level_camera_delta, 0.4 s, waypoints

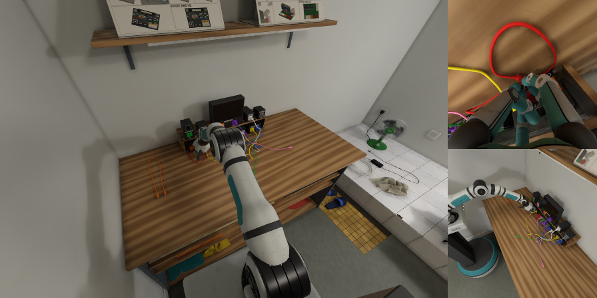R -158 806 851, -23 88 42, -42 -48 77, 28, tips 0 28 99, 11 -4 146, 11 15 147, -11 15 147, -11 -4 146. Base. Camera 835, 0 68 73, 100 0 0

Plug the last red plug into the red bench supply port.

R514497489477481485501t500500500i500500501m500500500r500500500l500500500 B500500500
